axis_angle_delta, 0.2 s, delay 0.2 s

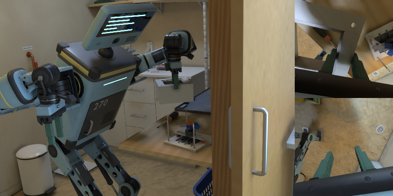R 290 -473 172, 0 0 -100, 39 -92 0, 50. L 390 178 205, -1 1 -100, 62 -79 -1, 34. Base. Camera 1098 -1105 542, -54 80 -26, 83 55 -7

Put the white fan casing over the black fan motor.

right position: 0.0 0.0 0.0; rotation: 0.65 -0.75 -0.12 0.1
left position: 0.3 -10.7 2.1; rotation: -0.01 0.01 -1.00 28.5; gripper: 0.0
